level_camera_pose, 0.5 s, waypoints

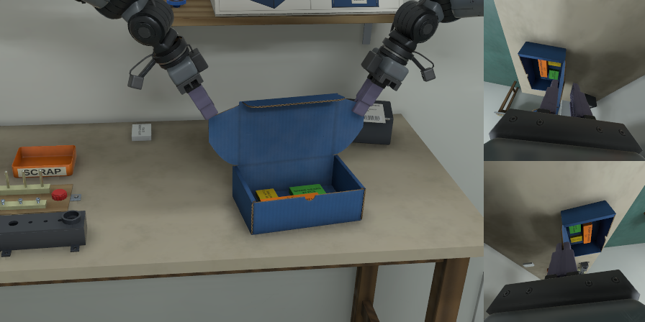R 258 563 1309, -48 87 -12, 22 -1 -98, 2. L -59 534 1229, 48 87 13, -24 -1 97, 26. Base. Camera 746, 1 47 88, 100 -2 0
R564641577452587488522499402002 L485634557548587513476499597026 B500500500

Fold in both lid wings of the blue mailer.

R564641577452587488521499402000 L490641558548587515475497597015
